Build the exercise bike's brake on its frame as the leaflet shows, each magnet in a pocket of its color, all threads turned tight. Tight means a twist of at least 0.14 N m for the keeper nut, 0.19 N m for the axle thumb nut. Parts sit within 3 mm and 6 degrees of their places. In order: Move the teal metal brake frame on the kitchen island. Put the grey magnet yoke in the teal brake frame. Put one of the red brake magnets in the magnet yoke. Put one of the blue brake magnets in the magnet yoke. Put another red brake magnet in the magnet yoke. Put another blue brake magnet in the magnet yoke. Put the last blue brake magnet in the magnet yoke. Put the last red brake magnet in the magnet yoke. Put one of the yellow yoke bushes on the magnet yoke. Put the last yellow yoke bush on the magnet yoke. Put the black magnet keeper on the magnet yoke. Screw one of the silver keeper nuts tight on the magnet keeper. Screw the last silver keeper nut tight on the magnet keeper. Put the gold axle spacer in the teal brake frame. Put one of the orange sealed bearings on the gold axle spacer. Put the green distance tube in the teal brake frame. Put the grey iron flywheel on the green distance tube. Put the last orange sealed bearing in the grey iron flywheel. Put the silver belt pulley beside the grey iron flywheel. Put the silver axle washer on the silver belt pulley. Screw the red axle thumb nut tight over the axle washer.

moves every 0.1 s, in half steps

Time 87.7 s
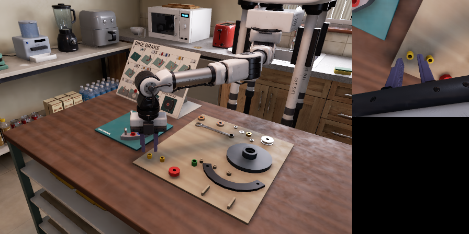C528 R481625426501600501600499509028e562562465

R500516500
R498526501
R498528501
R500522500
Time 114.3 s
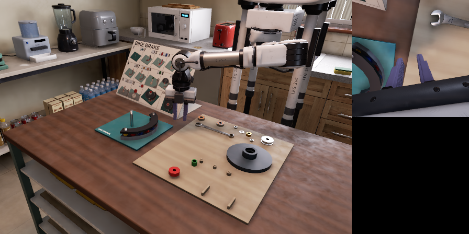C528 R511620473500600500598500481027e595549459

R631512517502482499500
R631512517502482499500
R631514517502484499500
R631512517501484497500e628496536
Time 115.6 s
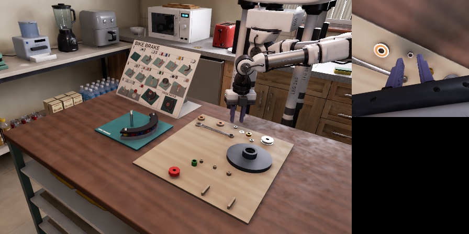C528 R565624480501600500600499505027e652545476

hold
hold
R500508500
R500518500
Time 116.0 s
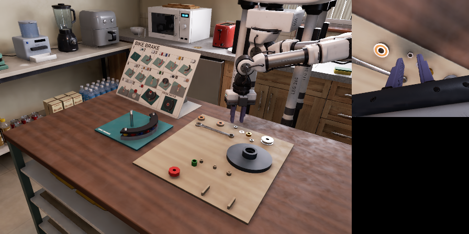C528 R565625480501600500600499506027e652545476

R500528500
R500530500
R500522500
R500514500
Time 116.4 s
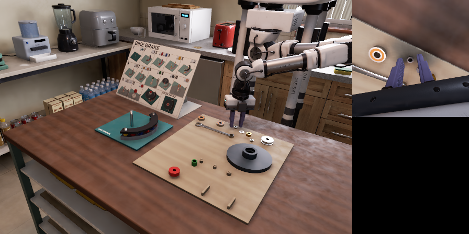C528 R565630480501600500600499506027e652548475

hold
hold
hold
R499500498500500500473
hold
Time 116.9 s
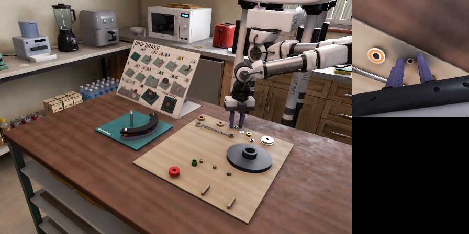C528 R565631480501600500600499506027e651548475

R500500500
hold
hold
hold
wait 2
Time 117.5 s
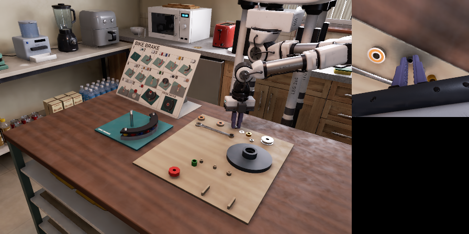C528 R565631480501600500600499506012e651548475

R500490500
R496480500
R481462502
R460448503500498500500
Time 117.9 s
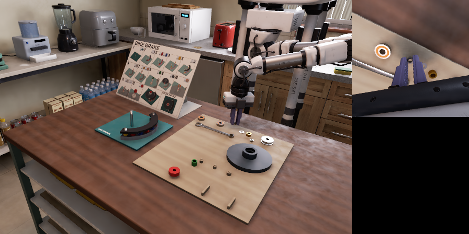C528 R562625480501600500600499507012e650546475

R427442504500494500500
R400446506500490500500
R381460508500490500500
R374478509501490502500
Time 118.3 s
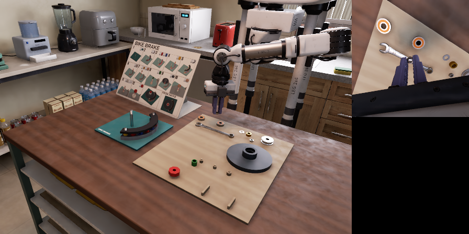C528 R541615482501600500599499513012e631540466

R370490509501488502500e366504462
R370498509500488500500
R370502509500488500500
R370500509499488503500
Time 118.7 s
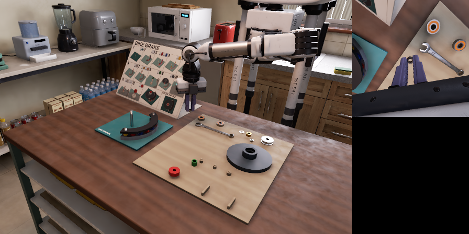C528 R514615484502600501598498522012e602541461

R370500509499488503500
R372502508498490501500
R383504505498490501500
R401506503498490501500
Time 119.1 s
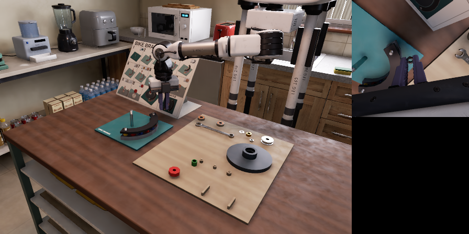C528 R488615486502600500596498529012e576543463

R428510502
R456514500501496502500
R482512499
hold
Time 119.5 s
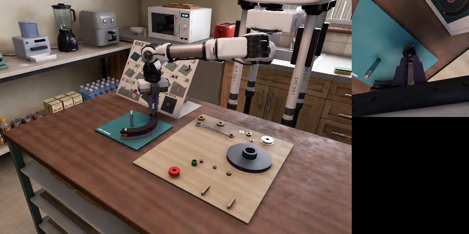C528 R480617486501600500595499532012e566546466

R499500498498500501500
hold
R500500500
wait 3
R500502500
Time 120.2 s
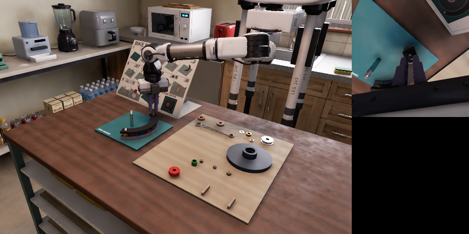C528 R480617486501600500595499532012e566546466

R500504500
R500508500
R500510500
R500512500
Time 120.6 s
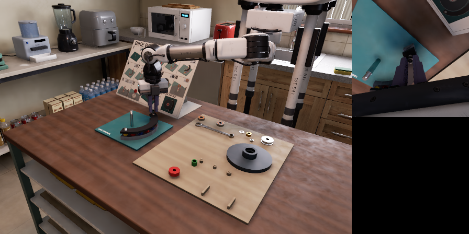C528 R480619486501600500595499532012e566546466

R500512500
R502510499
hold
hold
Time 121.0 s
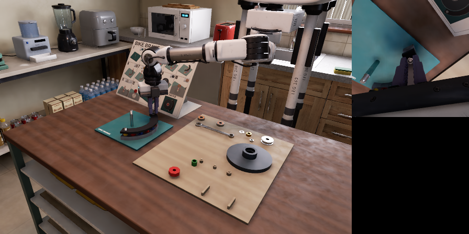C528 R480620486501600500595499532012e566547466

R499502498500546500500
R499502498502594499500
R499502498502614499500
R500502500500616500500
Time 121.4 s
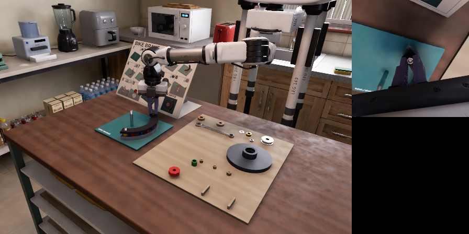C528 R480620486501600500598499480012e566549465

R500502500500616500500
R500502500499616498500
R500502500500616500500
R500502500500616500500
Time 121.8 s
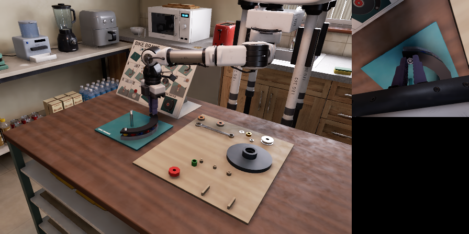C528 R480620487501600500550499413012e567553465

R500502500499614498500
R502502499499614498500
R502502499501616497500e498524496
R502502499501616497500
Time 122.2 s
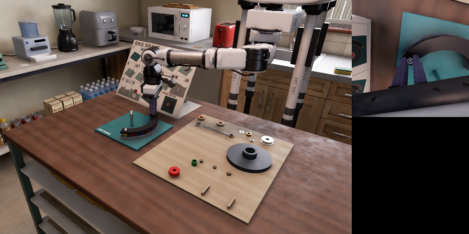C528 R480620487501600500469500405012e567556464

R502502499500616500500
R502504499500616500500
R502504499499614498500
R502504499499614498500
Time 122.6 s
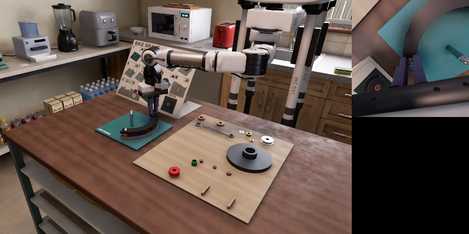C528 R480620487500600500409500459012e567558464

R501504497501616497500
R501504497501616497500
R501504497499616498500
R501504497500616500500
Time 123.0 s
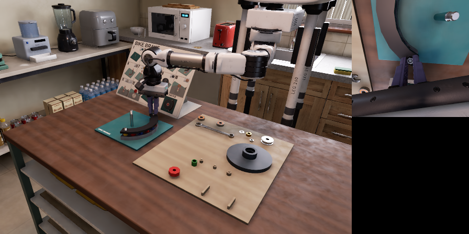C528 R480620487501600500409501541012e567560463

R501504497500614500500
R501504497499614498500
R501504497499616498500
R501504497500608500510
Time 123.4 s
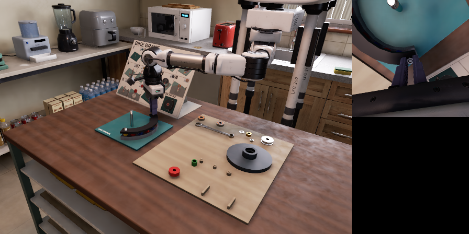C528 R480620487501600500469500595012e567561463

R501504497500568500500
R501504497499526498500
hold
hold
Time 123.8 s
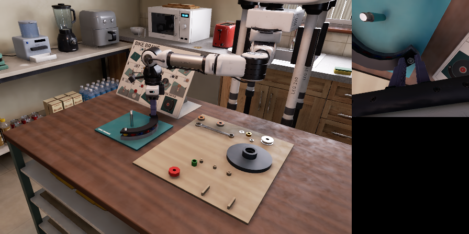C528 R480621486501600500499500600022e567562463

hold
hold
hold
hold
R500498500498452501500
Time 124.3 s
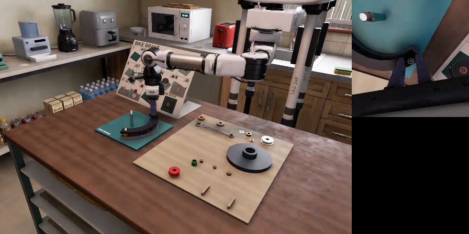C528 R480621486502600500499500600022e567561463

R500498500498404501500
R500500500500382500500e500502500
R500500500501380502500
R500500500500380500500
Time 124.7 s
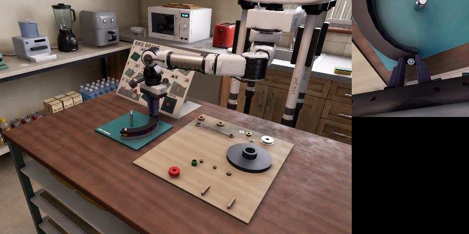C528 R480621486501600500423501563022e567561463

R500500500498380501500
R498500501498380501500
R500500500500380500500
R500500500501378502500
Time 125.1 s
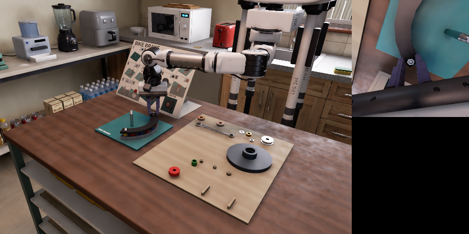C528 R480621486502600500402502481022e566559464

R500500500499378503500
R500500500500380500500
R500500500500380500500
R500500500500380500500
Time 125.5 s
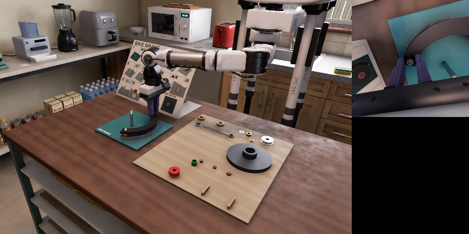C528 R480621486501600500452500412022e567557464

R500500500498380501500
R500500500498380501500
R499500503500380500500
R499500503501380502500
